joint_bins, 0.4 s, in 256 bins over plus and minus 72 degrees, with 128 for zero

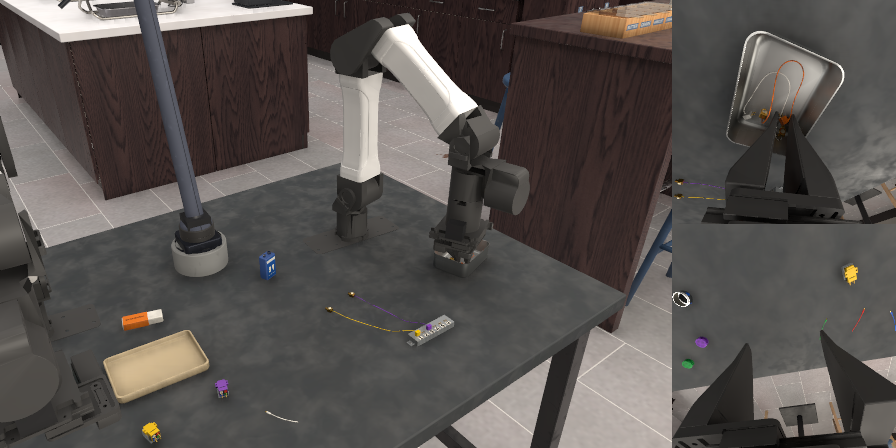R joints 1 25 74 82 90 -3, 397 -296 121, -1 0 -100, -7 100 0, 75. L joints -16 -1 128 52 88 -76, 277 404 23, 1 -3 -100, 87 50 0, 14. Camera 892 -250 575, -75 46 -48, 52 85 0

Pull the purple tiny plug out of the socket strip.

128 128 128 128 128 128 255 128 124 124 138 128 129 47
